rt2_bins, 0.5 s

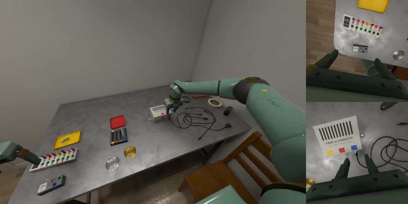R 568 -308 111, 14 0 -99, 2 -100 0, 45. L 425 406 189, 0 0 -100, 0 -100 0, 110. Base. Head -19 40. Camera 135 -28 618, 72 -25 -64, -32 -95 0

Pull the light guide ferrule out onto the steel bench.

0 127 128 117 128 127 128 160 128 128 128 128 128 128 0 128 128 128 128 128
